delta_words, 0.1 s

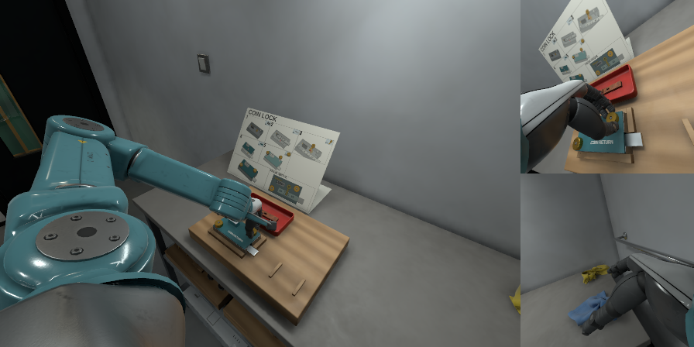R 443 343 -105, -16 53 84, 97 -6 22, 96, tips 15 -12 123, 21 106 124, 4 106 125. L -22 485 440, -1 100 0, -22 0 -98, 16, tips 15 -32 124, 24 -63 125, 6 -63 125. Base. Head 55 34. Camera 570, 0 55 83, 100 0 0

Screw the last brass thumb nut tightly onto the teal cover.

R right 0 L left 1 cw 24 tipright 1 close 15t502483494i498510497m500507497 E500500
